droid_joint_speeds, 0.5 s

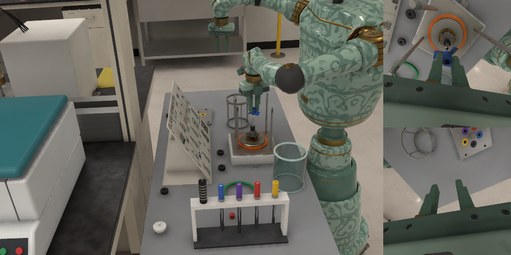R joints 114 76 -103 116 -121 115 -58, 387 -373 341, 0 0 -100, 87 -49 0, 32. L joints 87 14 -97 106 112 -101 40, 367 -1 214, 0 0 -100, -100 -9 0, 17. Torso joints 397. Base. Camera 892 1385 982, -16 -85 -50, -97 22 -6

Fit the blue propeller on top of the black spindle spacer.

[0.00, 0.00, 0.00, 0.00, 0.00, 0.00, 0.00, 0.70, -0.01, -0.02, 0.00, -0.02, -0.01, 0.00, 0.00, 1.00, 0.000, 0.000, 0.000, 0.000]
